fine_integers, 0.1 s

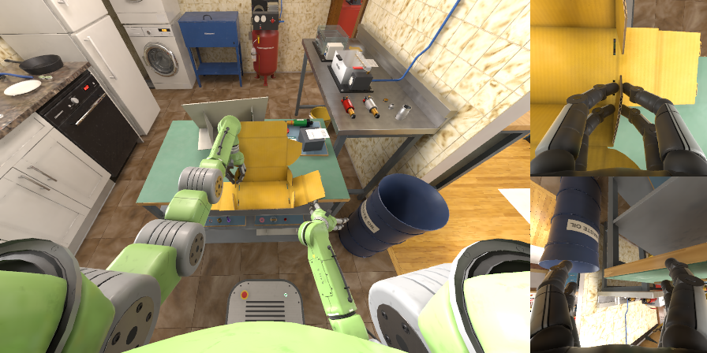R 430 -280 828, 59 -50 -64, 65 76 0, 126, tips 18 -74 147, 18 74 146, -18 74 147, -18 -74 147. L 583 138 867, -34 -1 -94, -3 100 0, 1, tips 19 10 147, 18 -7 147, -18 -12 146, -18 6 147. Base. Head 0 54. Camera 106 0 1558, 58 0 -81, 0 -100 0
43021,-28011,82775,7883,21483,-3743,12610,1849,-7397,14681,1842,7404,14639,-1842,7442,14661,-1842,-7438,14681,58328,13837,86680,473,-27981,123,145,1861,1024,14696,1842,-721,14668,-1842,-1229,14638,-1842,617,14655,0,0,0,9,9491

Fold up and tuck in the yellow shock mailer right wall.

43050,-28013,82756,7885,21476,-3735,12610,1849,-7399,14680,1842,7395,14646,-1842,7446,14622,-1842,-7527,14665,58323,13828,86670,478,-27973,120,2,1861,-476,14096,1842,879,13868,-1842,671,13838,-1842,-883,13855,-3,-4,-1,13,9490
